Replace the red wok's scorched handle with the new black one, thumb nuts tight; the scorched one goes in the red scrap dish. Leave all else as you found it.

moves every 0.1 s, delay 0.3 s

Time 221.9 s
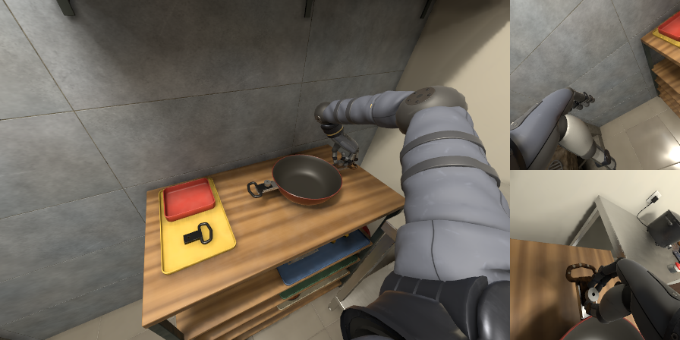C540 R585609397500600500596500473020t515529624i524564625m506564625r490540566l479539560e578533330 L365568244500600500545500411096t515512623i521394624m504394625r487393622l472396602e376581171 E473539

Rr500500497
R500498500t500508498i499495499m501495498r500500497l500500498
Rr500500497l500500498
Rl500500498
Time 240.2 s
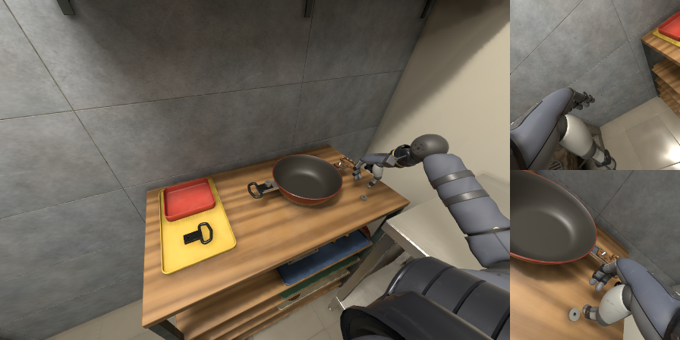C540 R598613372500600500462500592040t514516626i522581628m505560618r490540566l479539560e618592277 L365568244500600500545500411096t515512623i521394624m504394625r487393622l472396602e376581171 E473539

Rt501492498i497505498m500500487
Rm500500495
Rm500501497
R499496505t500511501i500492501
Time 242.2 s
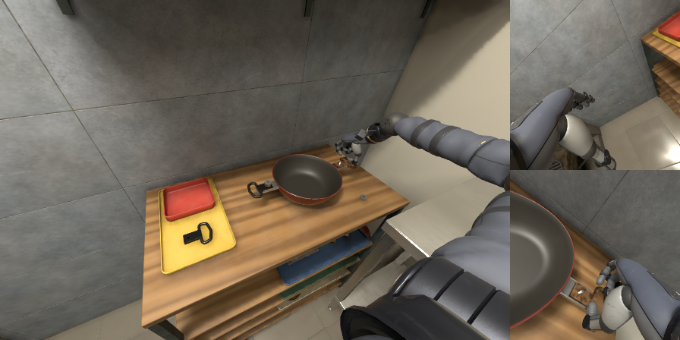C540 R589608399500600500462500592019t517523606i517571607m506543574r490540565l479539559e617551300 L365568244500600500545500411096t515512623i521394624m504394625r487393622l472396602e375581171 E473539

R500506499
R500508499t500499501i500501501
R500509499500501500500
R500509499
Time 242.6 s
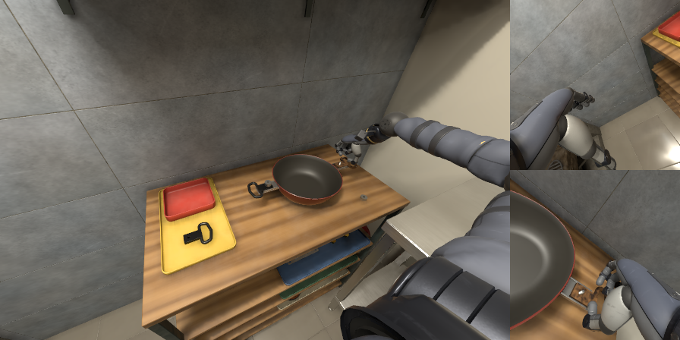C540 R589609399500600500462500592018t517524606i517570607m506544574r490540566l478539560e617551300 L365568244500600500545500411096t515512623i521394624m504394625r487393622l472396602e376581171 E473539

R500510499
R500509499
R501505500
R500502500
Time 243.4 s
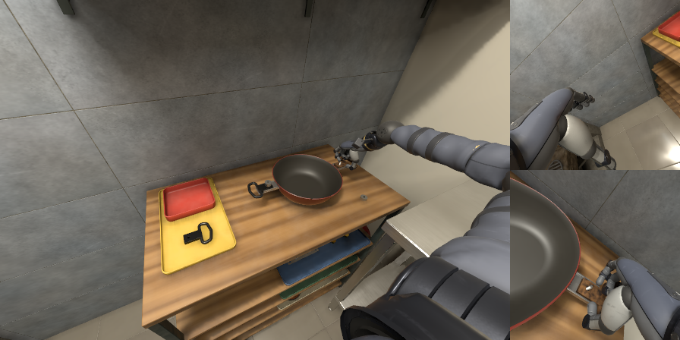C540 R590615398500600500462500593019t517523607i517570608m506544574r490540566l478539560e617552301 L365568244500600500545500411096t515512623i521394624m504394625r487393622l472396602e376581171 E473539

Ri501495500
Rt500498499i500499499
Rt500501498i501496498m500500498r500500499l500500499
Rt500505497i501494497m500500497r500500497l501500497
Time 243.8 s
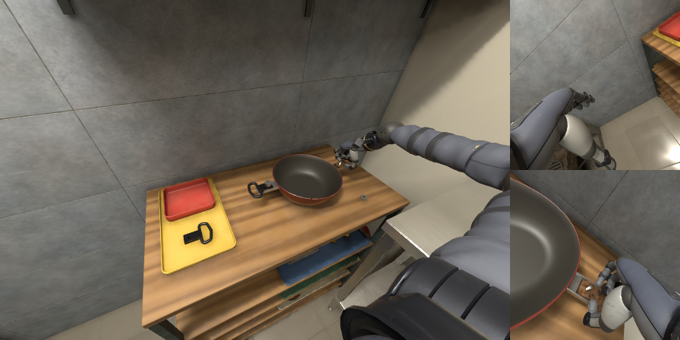C540 R590615398500600500462500593013t517527607i517567608m506544574r490540566l478539560e617551301 L365568244500600500545500411096t515512623i521394624m504394625r487393622l472396602e376581171 E473539

Rt500506498i501493497m500500497
Rt500507498i501492497m500500497r500500497
R500500500500501500500t501507498i502491497m500500497r500500497l501501497
Rm500500497
Rt501507497m500500497r500500497
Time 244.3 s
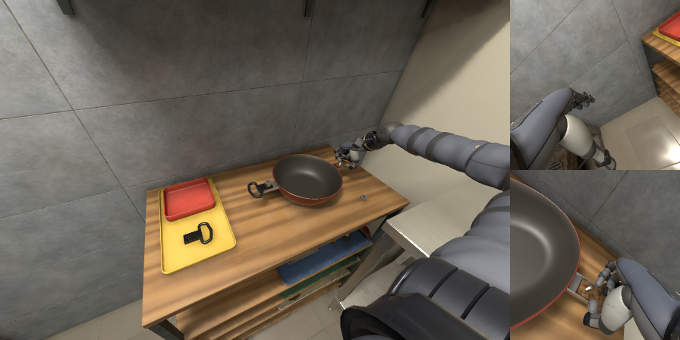C540 R590615398500600500462500593013t517527606i517566608m506544571r490540563l479539557e617551301 L365568244500600500545500411096t515512623i521394624m504394625r487393622l472396602e376581171 E473539

Ri501491496m500500497r500500497l500500498
hold
R500495500m500500497r500501497l500500498
R500488500
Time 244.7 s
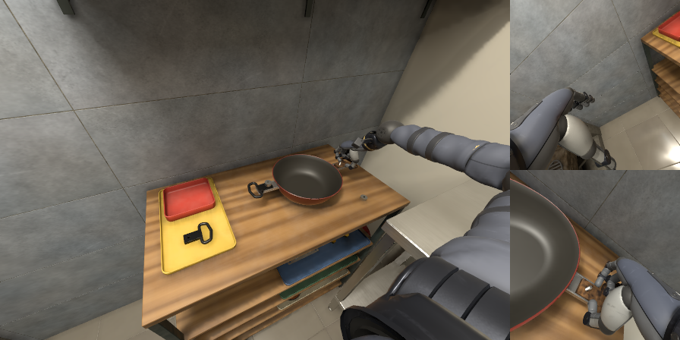C540 R590615398500600500463500593013t517527607i518566608m506544568r490540561l479540555e617551301 L365568244500600500545500411096t515512623i521394624m504394625r487393622l472396602e376581171 E473539

R500483500
R500482499m500501498r499501499l500501499
R499482500
R499483500
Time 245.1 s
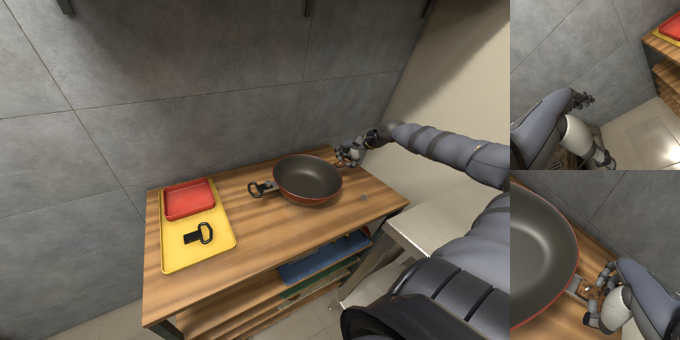C540 R590612398500600500463500593013t518526607i518566608m506544565r490541557l479540552e617552300 L365568244500600500545500411096t515512623i521394624m504394625r487393622l472396602e376581171 E473539

R500488500r500502499l500501499
hold
hold
hold
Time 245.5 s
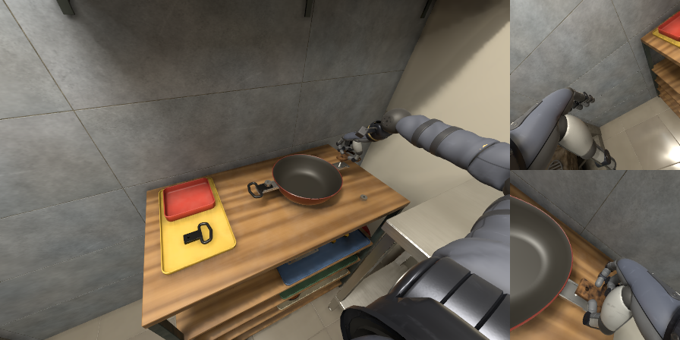C540 R589604398500600500463500593014t518526607i518566608m506545563r490541557l478541551e618553299 L365568244500600500545500411096t515512623i521394624m504394625r487393622l472396602e376581171 E473539

hold
hold
R486493496
R470486493
R458488491
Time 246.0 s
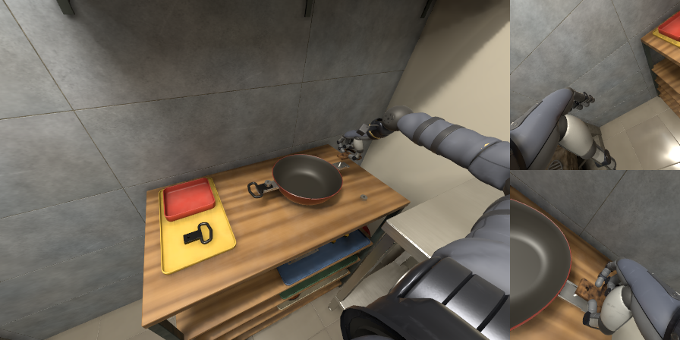C540 R590604398500600500463500593014t518526607i518566608m506545563r490543556l478542551e618553299 L365568244500600500545500411096t515512623i521394624m504394625r487393622l472396602e375581171 E473539

R452494489
R450498488
R449499488
R449500488
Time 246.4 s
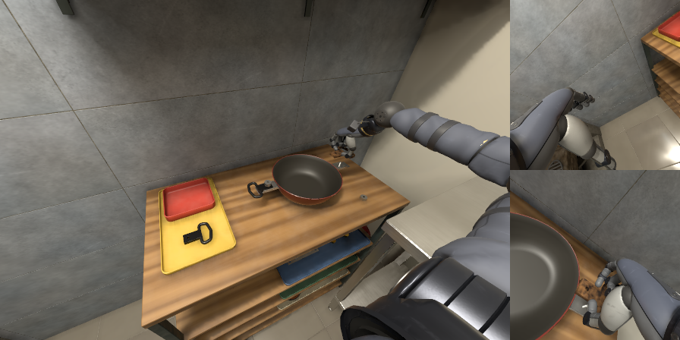C540 R578600396500600500463500593014t518526607i518566608m506545563r490543556l478542551e617549300 L365568244500600500545500411096t515512623i521394624m504394625r487393622l472396602e375581171 E473539

R449500488
R449500488
R449499488
R449499488
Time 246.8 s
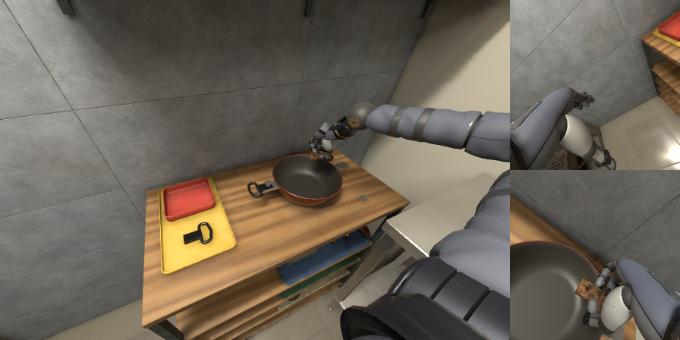C540 R553599390500600500463500593014t518526607i518566608m506545563r490543556l478542551e608532306 L365568244500600500545500411096t515512623i521394624m504394625r487393622l472396602e375581171 E473539

R450500488
R450500488
R450499489
R449499489
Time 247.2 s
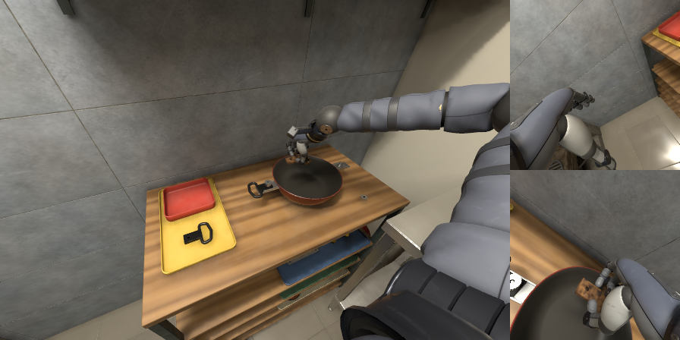C540 R533599385500600500463500593014t518526607i518566608m506545563r490543556l478542551e598523312 L365568244500600500545500411096t515512623i521394624m504394625r487393622l472396602e376581171 E473539

R449500488e464495517
R450501488500500500500e468504518
R451502489e469509518
R451505489e465509516
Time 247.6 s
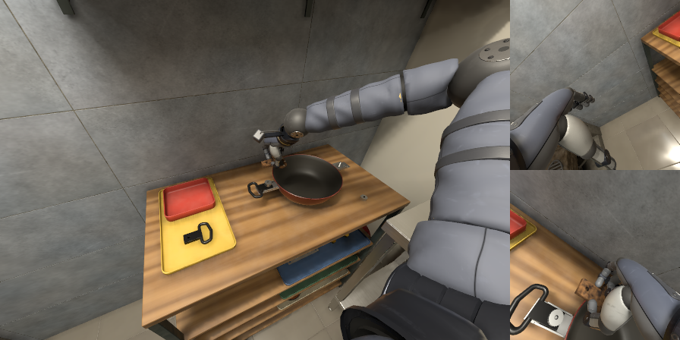C540 R510599380500600500463500593014t518526607i518566608m506545563r490543556l478542551e581515320 L365568244500600500545500411096t515512623i521394624m504394625r487393622l472396602e376581171 E473539

R450508489e463512516
R450511489e464518517
R454514489e472535520
R470511492e485533515
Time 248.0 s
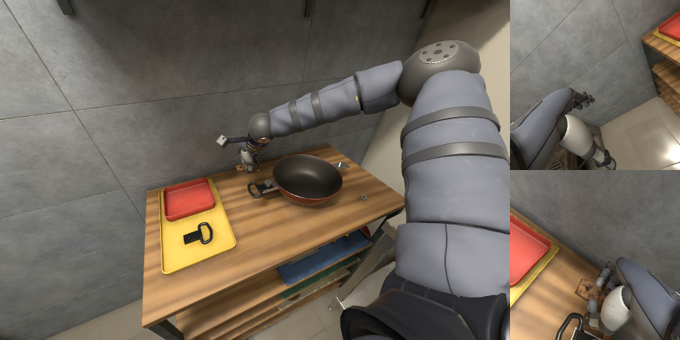C540 R488601375500600500463500593014t518526607i518566608m506545563r490543556l478542551e566518327 L365568244500600500545500411096t515512623i521394624m504394625r487393622l472396602e375581171 E473539

R490504498e496516506
hold
R501499499
hold
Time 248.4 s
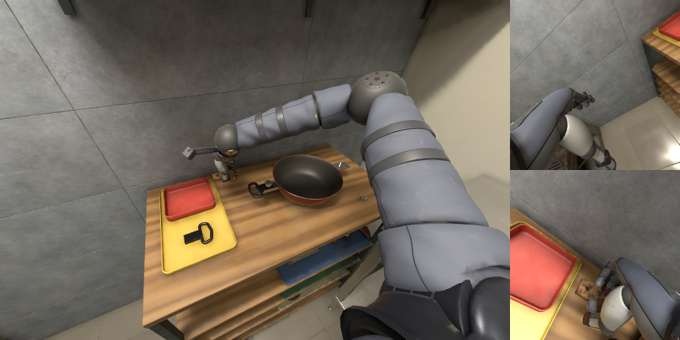C540 R469606371501600500463500593014t518526607i518566608m506545563r490543556l478542551e554530335 L365568244500600500545500411096t515512623i521394624m504394625r487393622l472396602e376581171 E473539

hold
hold
R501500500
R502500500t499508496
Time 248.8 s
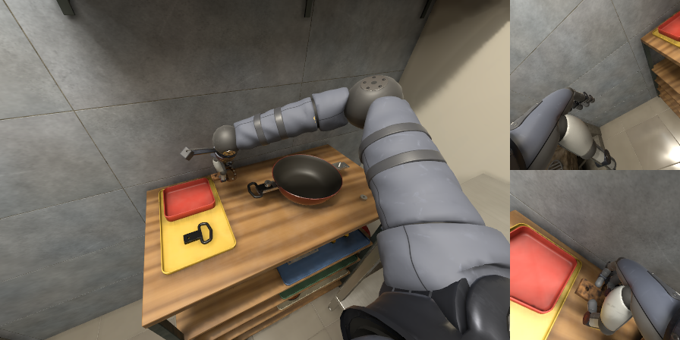C540 R469606371500600500463500593014t518526607i518566608m506545563r490543556l478542551e554530335 L365568244500600500545500411096t515512623i521394624m504394625r487393622l472396602e376581171 E473539

hold
hold
hold
B500500505
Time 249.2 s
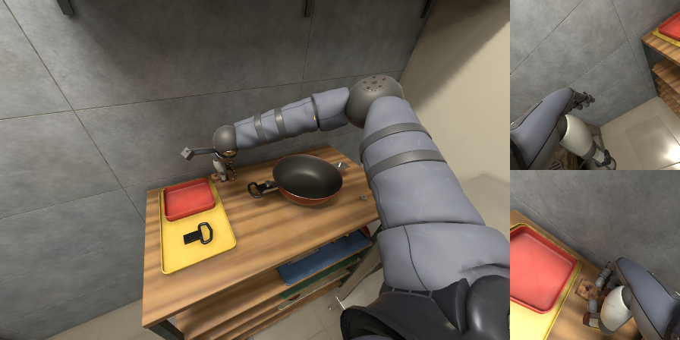C540 R469606371500600500463500593014t518527607i518566608m506545563r490543556l478542551e554530335 L365568244500600500545500411096t515512623i521394624m504394625r487393622l472396602e376581171 E473539

B500500519
R499500499 L500500499 B500500537
B500500551
B500500556
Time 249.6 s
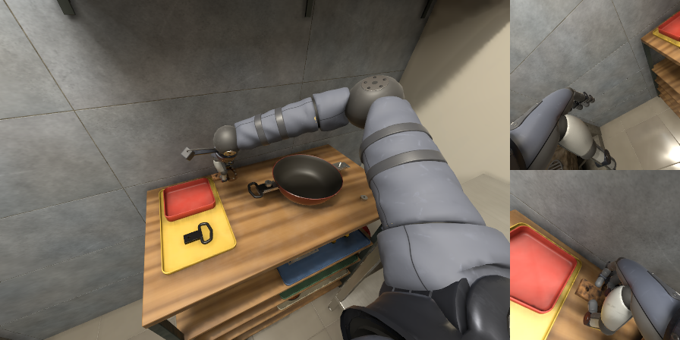C540 R469606371500600500463500593014t517527607i518566608m506545563r490543556l478542551e554530335 L365568244500600500545500411096t515512623i521394624m504394625r487393622l472396602e376581171 E473539

R499499499 L499500498 B500500553
B500500541
L502499501 B500500522
R502500501
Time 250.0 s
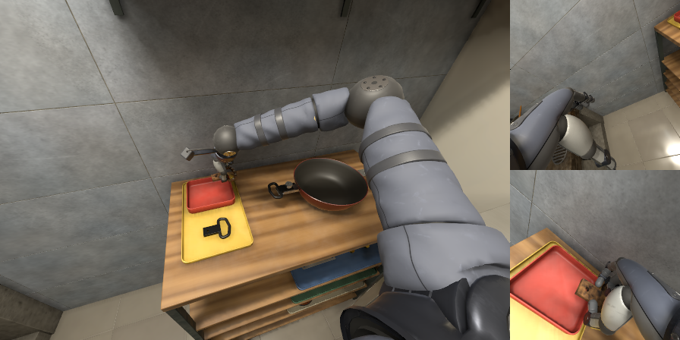C540 R469606371500600500463500593014t517527607i518566608m506545563r490543556l478542551e552530336 L365568244500600500545500411096t515512623i521394624m504394625r487393622l472396602e377581169 E473539

R503501502 L501499503
hold
L500500500
hold
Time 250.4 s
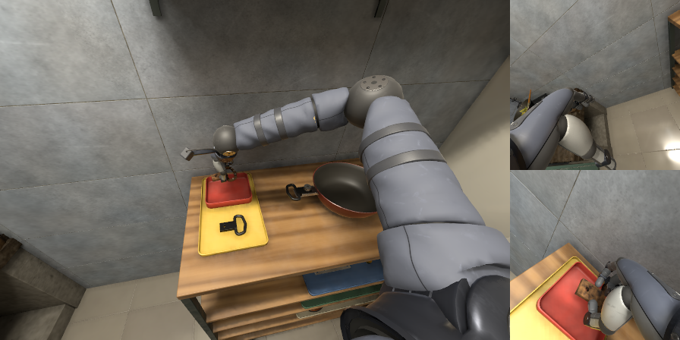C540 R469606371500600500463500593014t517527607i518566608m506545563r490543556l478542551e554530335 L365568244500600500545500411096t515512623i521394624m504394625r487393622l472396602e376581171 E473539

hold
hold
hold
R501500500
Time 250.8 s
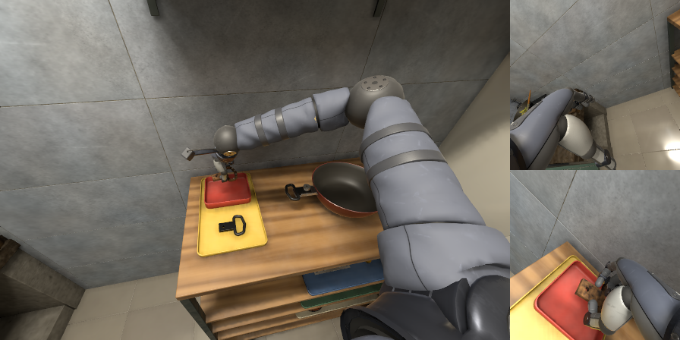C540 R469606371500600500463500593014t517527607i518566608m506545563r490543556l478542551e554530335 L365568244500600500545500411096t515512623i521394624m504394625r487393622l472396602e376581171 E473539

R503500500 B500500503
R505499501500501500500 L500500498 B500500506
R505499501 L499500496500499500500 B500500509
R506500501500501500500 L499500495 B500500511
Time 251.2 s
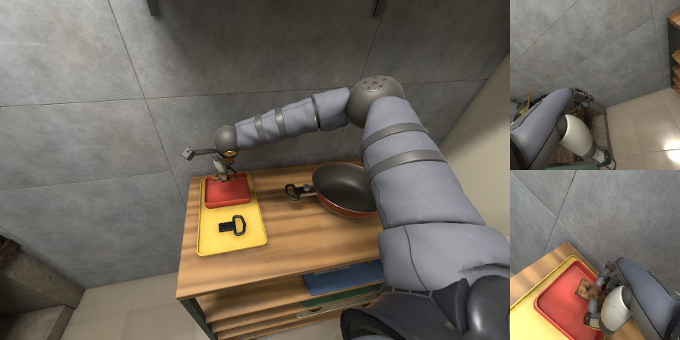C540 R470606371500600500463500593014t517527607i518566608m506545563r490543556l478542551e554530335 L365568244500600500545500411096t515512623i521394624m504394625r487393622l472396602e376581171 E473539

R509500502500502500500 L499500494500499500500 B500500513
R511499503500502500500 L499499494500499500500 B500500515
R513499502500503500500 L499499495500499500500 B500500517
R516500502500503500500 L500500495500499500500 B500500519
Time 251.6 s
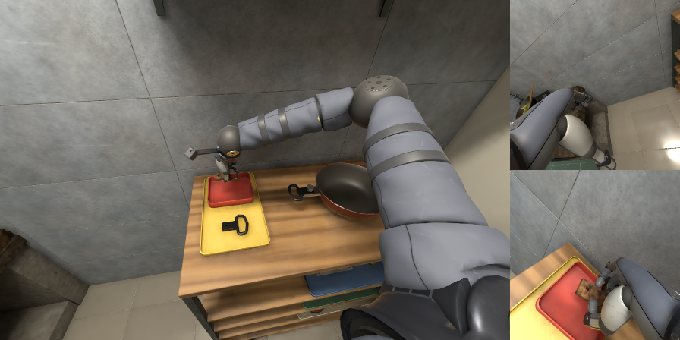C540 R472606371500600500464500593014t517527607i518566608m506545563r490543556l478542551e556530335 L365568243500600500546500411096t515512623i521394624m504394625r487393622l472396602e376582171 E473539

R518500503500503500500 L500500495500499500500 B500500521
R519500503500503500500 L499500496500499500500 B500500522
R521500503500504499500 L499500497 B500500522
R523500503500505499500 L500500497 B500500522
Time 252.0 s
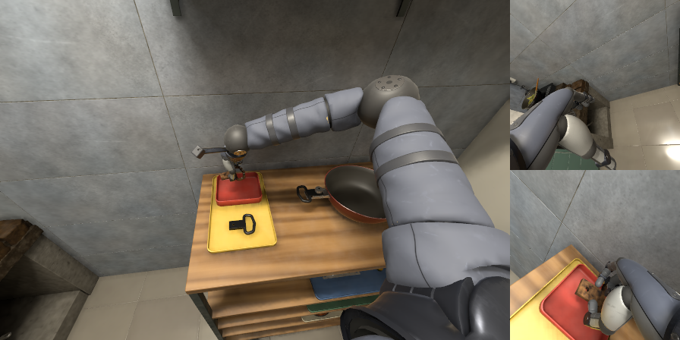C540 R479606373500600500469500595014t517527607i518566608m506545563r490543556l478542551e561530334 L364568240500600500547500412096t515512623i521394624m504394625r487393622l472396602e377584170 E473539

R524500502500504500500 B500500523
R524500502500504500500 B500500523
R524500502500504500500 B500500522
R524499502500505500500e521505494 B500500521
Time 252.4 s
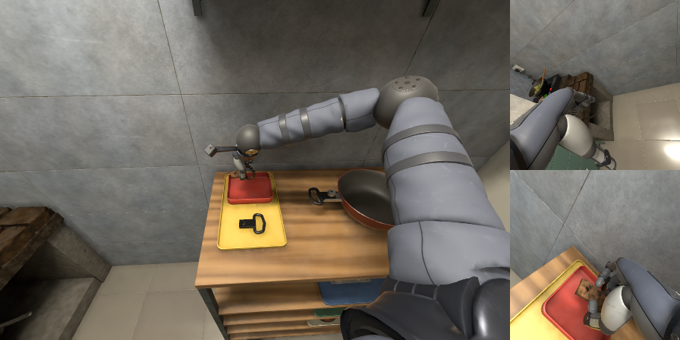C540 R488606374500600500475500597014t517527607i518566608m506545563r490543556l478542551e569530333 L364568239500600500548500412096t515512623i521394624m504394625r487393622l472396602e377584170 E473539

R524499501500505500500 L500500502 B500500519
R523500500500504500500 B500500518
R521501500500503500500 L501500503 B500500516
R519500500500503500500 L501500503 B500500514
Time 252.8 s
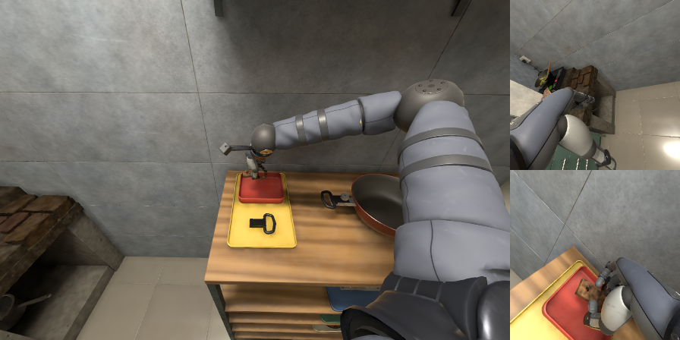C540 R498606375500600500480500598014t517527607i518566608m506545563r490543556l478542551e577531330 L364568239500600500548500412096t515512623i521394624m504394625r487393622l472396602e377584171 E473539

R517500500500503499500 L501499504500501500500 B500500512
R515500500500503499500 L501499504 B500500510
R513500500500503500500 L501500505500501500500 B500500507
R511500499 L501500506500502500500 B500500504
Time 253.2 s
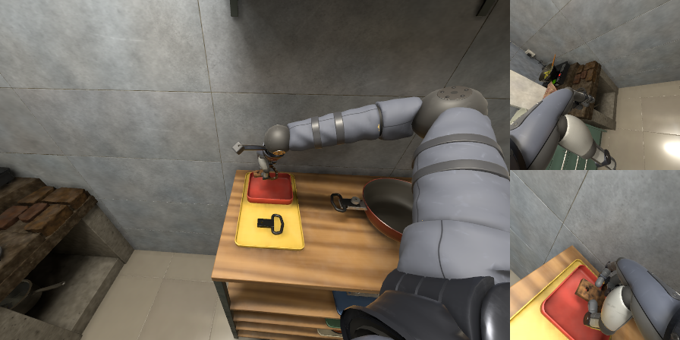C540 R508606375500600500487500599014t517527607i518566608m506545563r490543556l478542551e585533327 L364568240500600500548500412096t515512623i521394624m504394625r487393622l472396602e377583171 E473539

R509500499499501500500 L501500506
R507500500499501500500 L501500505
R505500500500501500500 L501500504500501500500
L500500503
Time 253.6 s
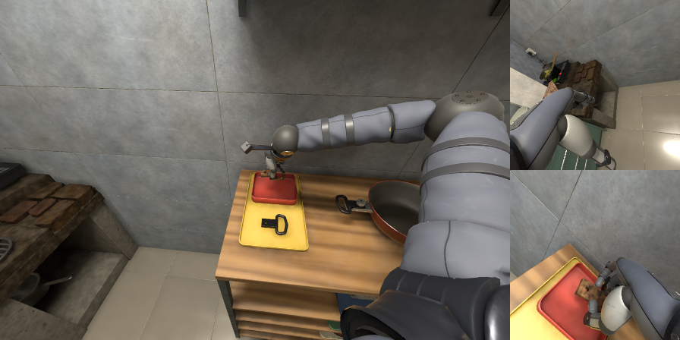C540 R513606374500600500490500599014t517527607i518566608m506545563r490543556l478542551e590534324 L365568243500600500546500411096t515512623i521394624m504394625r487393622l472396602e376582171 E473539

R501499500 L500500501
hold
hold
R500502500500501500500
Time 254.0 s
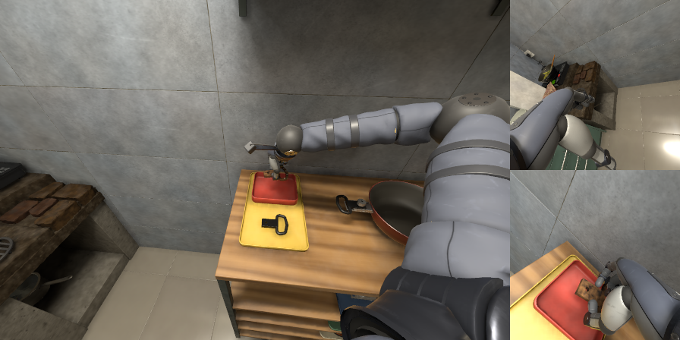C540 R515606374500600500491500600014t517527607i518566608m506545563r490543556l478542551e591535323 L365568244500600500545500411096t515512623i521394624m504394625r487393622l472396602e376581171 E473539

R499513503500506500500e490494505
R499524505500511500500e477489510
R499531507500513500500e470489513
R499533507500513500500e468492513
R500529504500509500500e476500511
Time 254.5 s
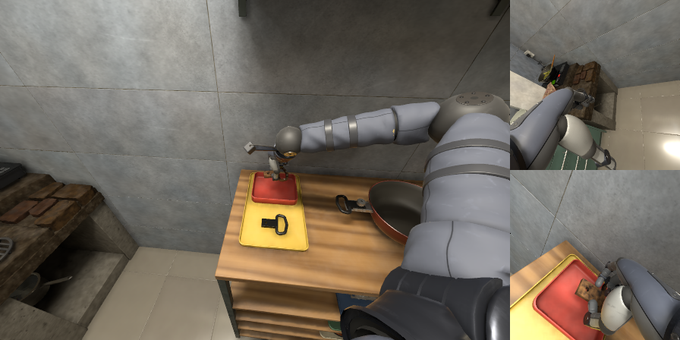C540 R515610375500600500497500600014t517527607i518566608m506545563r490543556l478542551e586532326 L365568244500600500545500411096t515512623i521394624m504394625r487393622l472396602e375581171 E473539

R500524502500504500500
R501520500
R501517500t501506497i501493497
R500510500501500500500t500502499i500498499
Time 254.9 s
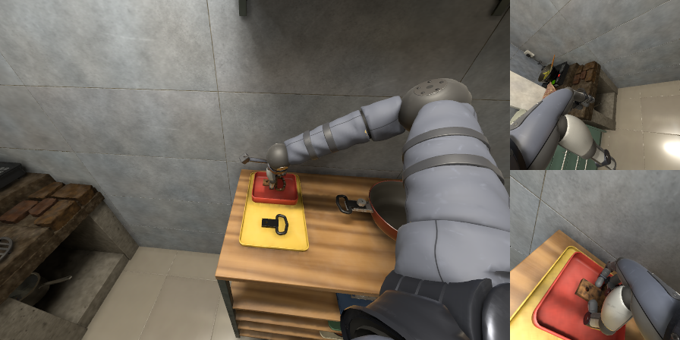C540 R515622377500600500512500599014t517527607i518566608m506545563r490543556l478542551e577531330 L365568244500600500545500411096t515512623i521394624m504394625r487393622l472396602e376581171 E473539

Rt500499500i500501500
Rt499498500i500502500
Rt499496501i500504500
Rt499494500i499507500m500499503r500499502l500499501
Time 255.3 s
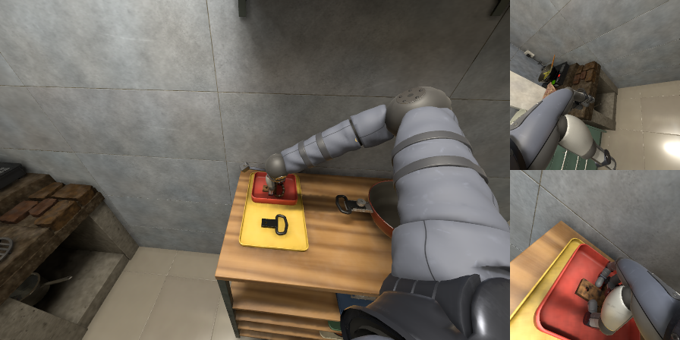C540 R515630378500600500513500599014t517527607i517566608m506545563r490543556l478542551e574534332 L365568244500600500545500411096t515512623i521394624m504394625r487393622l472396602e376581171 E473539

Rm500500506r500497503l501497503
Rm500500506r500498506l500499504
Rm500500506r500499504l500499503
Rm500499505r500500503l500500506
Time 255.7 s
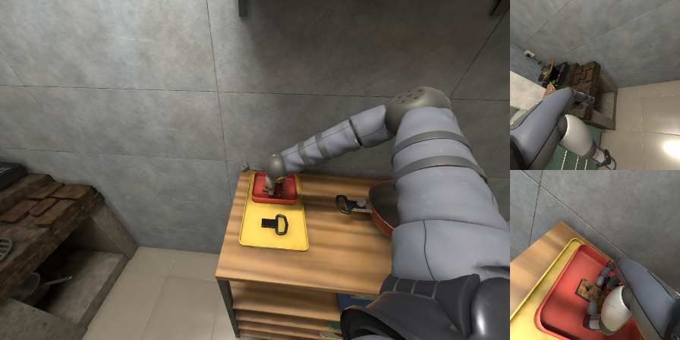C540 R515630378500600500513500599019t516523607i517570608m506545563r490543556l478542551e574534332 L365568244500600500545500411096t515512623i521394624m504394625r487393622l472396602e376581171 E473539

R500500500m500499505r500500502
Rr500500502
Rr500500502
Rr500500502
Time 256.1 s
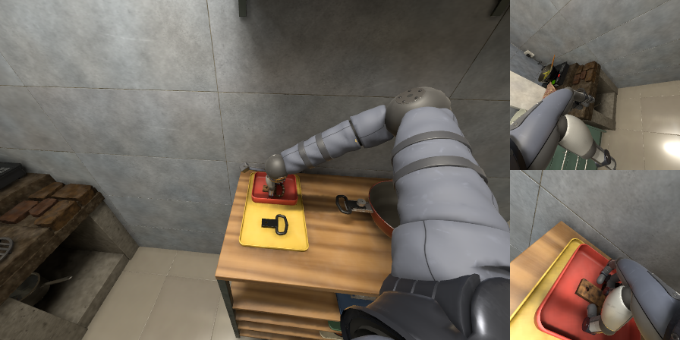C540 R515630378500600500513500599024t516520607i517574608m506544571r490541561l478540555e574534332 L365568244500600500545500411096t515512623i521394624m504394625r487393622l472396602e376581171 E473539

Rr500500502
Rr500500502
hold
hold
R499500500
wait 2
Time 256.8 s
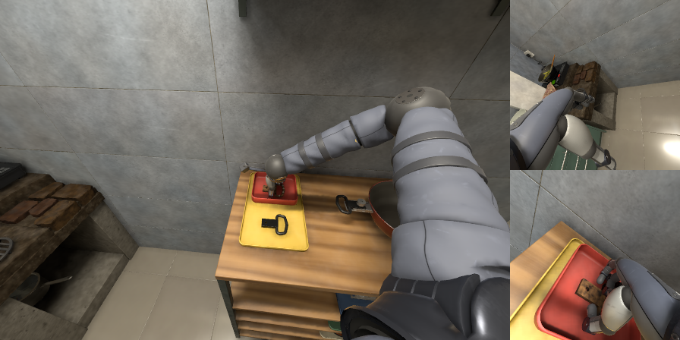C540 R515630378500600500513500599023t516520607i517574608m506543574r490540566l478540559e574534332 L365568244500600500545500411096t515512623i521394624m504394625r487393622l472396602e376581171 E473539

hold
R500483499
R500468495
R499473476500499500500
R498487457
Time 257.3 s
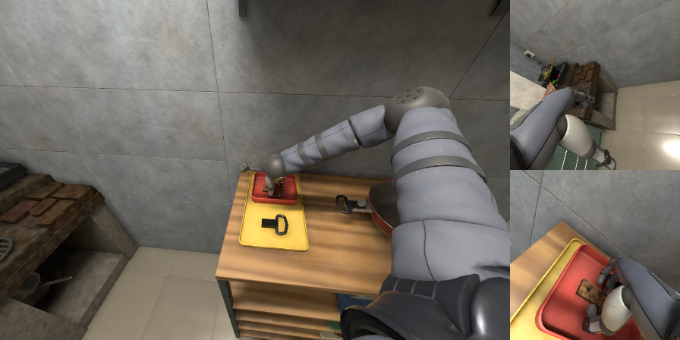C540 R514630378500600500513500599023t516520607i517574608m506543574r490540566l478540559e574534332 L365568244500600500545500411096t515512623i521394624m504394625r487393622l472396602e376581171 E473539

R497496448500498500500
R497500447
R498505450499499500500
R497509454499499500500
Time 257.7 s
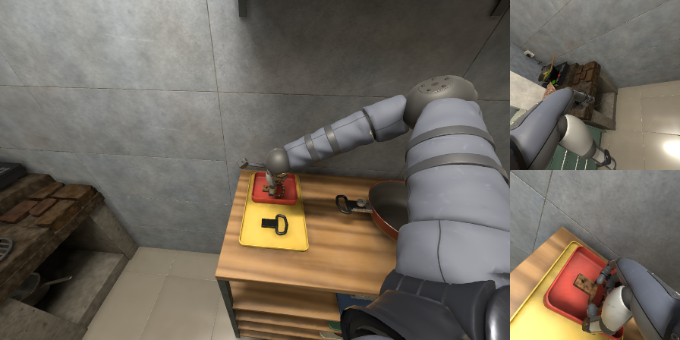C540 R514619365500600501512499599024t516520607i517574608m506543574r490540566l478540559e579528328 L365568244500600500545500411096t515512623i521394624m504394625r487393622l472396602e376581171 E473539

R498513464
R499513477
R499508489
hold
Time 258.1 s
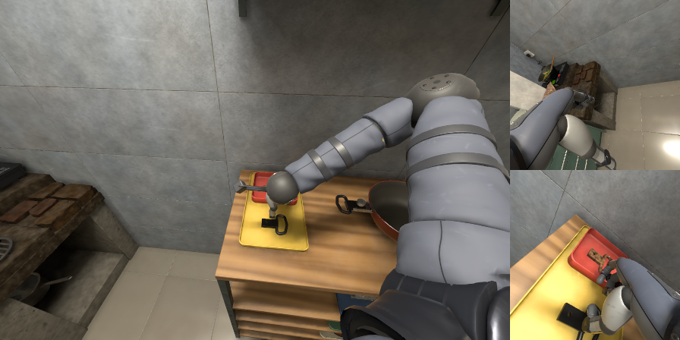C540 R513621346500600501510500599024t516520607i517574608m506543574r490540566l478540559e577528329 L365568244500600500545500411096t515512623i521394624m504394625r487393622l472396602e375581171 E473539

R500500499
hold
R500501500
R500506499
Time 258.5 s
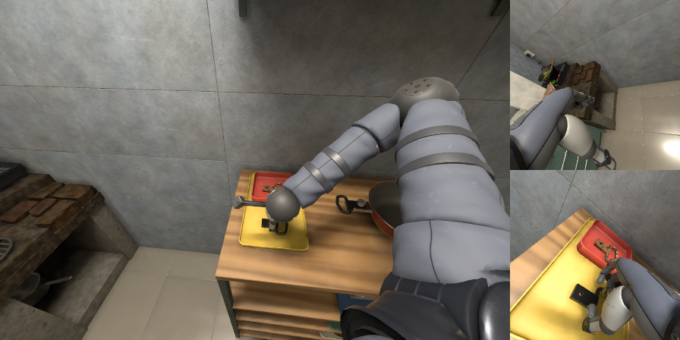C540 R512625339500600500510500599024t516520607i517574608m506543574r490540566l478540559e574530331 L365568244500600500545500411096t515512623i521394624m504394625r487393622l472396602e376581171 E473539

R500512497
R500514497
R500513499
R501508500
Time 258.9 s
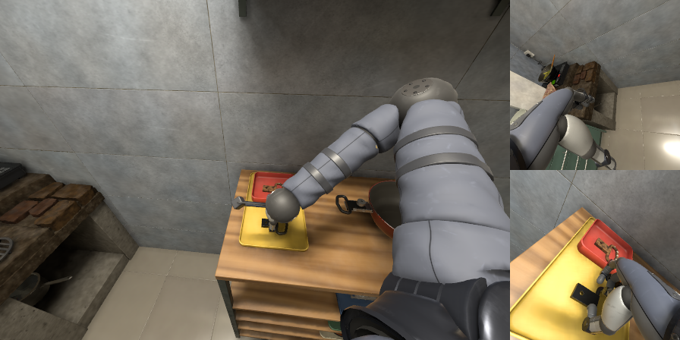C540 R512627339500600500510500599024t516520607i517574608m506543574r490540566l478540559e572532332 L365568244500600500545500411096t515512623i521394624m504394625r487393622l472396602e376581171 E473539

hold
hold
R500500500t501505500i500495500
Rt501512500i501488500
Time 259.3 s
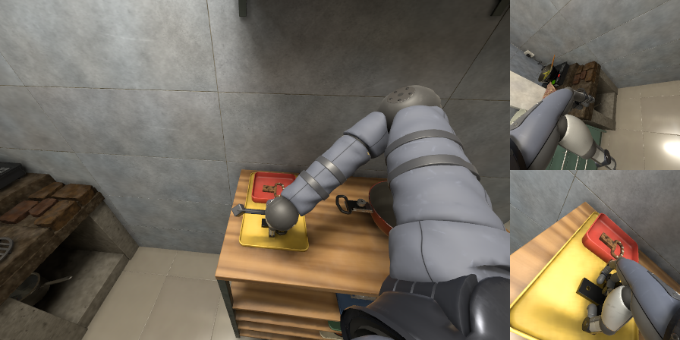C540 R512631338500600500510500599024t516520607i517574608m506543574r490540566l478540559e571534333 L365568244500600500545500411096t515512623i521394624m504394625r487393622l472396602e376581171 E473539

Rt500503499i500497499
Rt500500499i500497500
Rt500497499i500497498
Rt500501499i501494498m500500498r500500498l501500499
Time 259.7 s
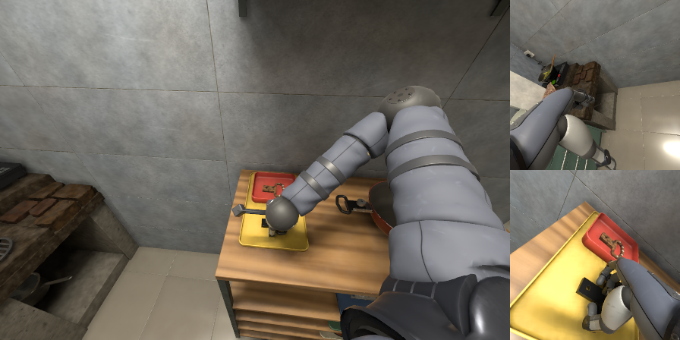C540 R512631338500600500510500599014t517526607i517567608m506543574r490540566l478540559e571534333 L365568244500600500545500411096t515512623i521394624m504394625r487393622l472396602e376581171 E473539

Rt500503499i501494498m500500497r500500497l501500497
Ri501495499m500500497
R500499500t501504499i501494498m500500497r500500497
R500494500t500504499i501493498m500500497r500500497l500500498
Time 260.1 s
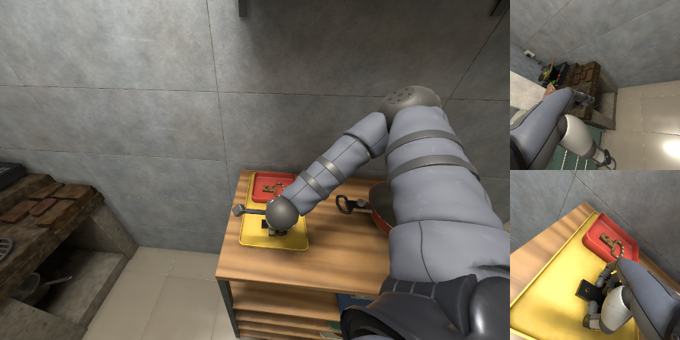C540 R512631338500600500510500599015t517524606i518565607m506543574r490540565l478540559e571534333 L365568244500600500545500411096t515512623i521394624m504394625r487393622l472396602e376581171 E473539

R500488500t500506498i501491497m500500497l500500498
R500480500m500500497r500500497l500501498
R500472500t500507497i502490496m500500497l501501498
R500466500t500507496m500500497r500501497l501501498
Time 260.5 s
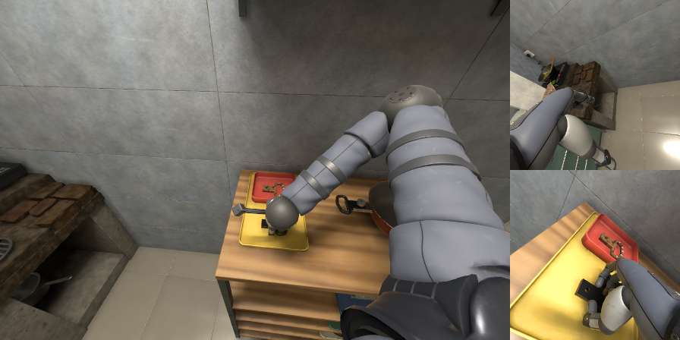C540 R512630338500600500510500599014t518526607i518565608m506543570r490540562l479540556e571533333 L365568244500600500545500411096t515512623i521394624m504394625r487393622l472396602e376581171 E473539

R500462499
R500461499m500501497l500500498
R500463500e515485485
R500470500t499507496r499501499l499501499e513490488
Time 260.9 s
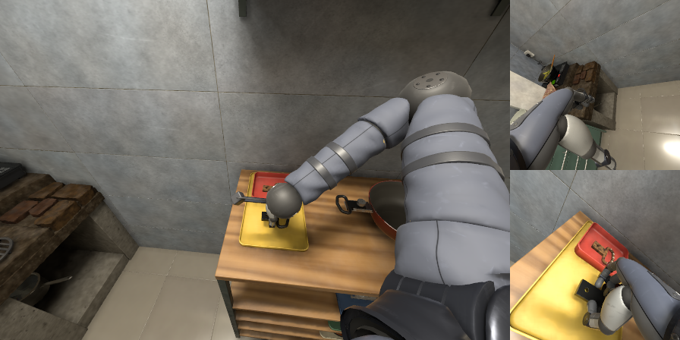C540 R512616338499600500510500599013t518526607i518565609m506543566r490541558l479541553e578524327 L365568244500600500545500411096t515512623i521394624m504394625r487393622l472396602e376581171 E473539

R500478500
R500489501
R500497501m500501499r500501499l500500499
hold
